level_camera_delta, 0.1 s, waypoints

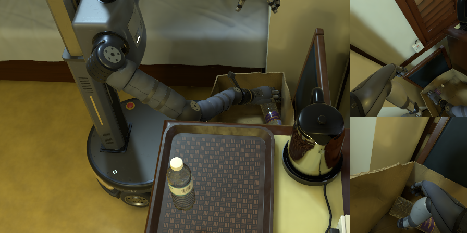R 205 1648 1266, 24 92 31, 94 -29 16, 82, tips 15 -2 125, 21 95 125, 4 96 125, -13 96 122, -27 97 106. L 146 1065 1185, 0 100 0, -99 0 13, 96, tips 15 12 123, 21 -106 124, 4 -106 125, -13 -107 122, -28 -104 102. Camera 2189, -9 81 59, 99 11 0

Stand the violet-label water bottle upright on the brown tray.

R509523475501499502492t500508501i500496500m500498500r500499500l500499500 L500499500
